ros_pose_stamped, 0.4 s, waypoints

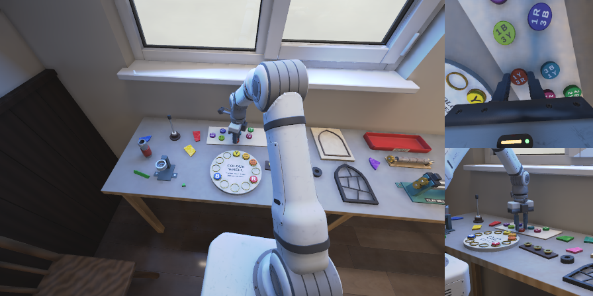R 628 178 785, -1 -1 -100, 96 -27 -1, 31. Camera 0 161 1442, 64 9 -76, 14 -99 0
pose: {position: {x: 0.6275, y: 0.1778, z: 0.7850}, orientation: {x: -0.796, y: -0.605, z: 0.007, w: 0.000}}
gripper: {position: 0.0307}

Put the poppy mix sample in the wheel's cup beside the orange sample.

pose: {position: {x: 0.6164, y: 0.1711, z: 0.8161}, orientation: {x: -0.845, y: -0.535, z: 0.007, w: 0.001}}
gripper: {position: 0.0269}
